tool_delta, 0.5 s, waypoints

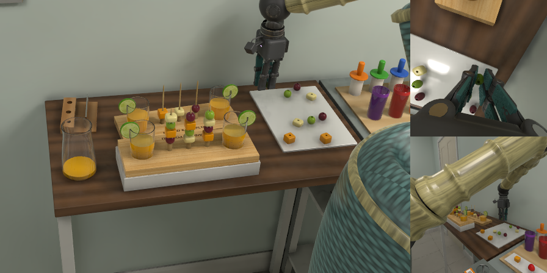R 231 889 1481, 1 100 0, -34 1 94, 15. Base. Camera 955, 4 59 80, 100 -7 0

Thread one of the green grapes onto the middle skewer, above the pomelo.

R591481439500500500494 B500500500
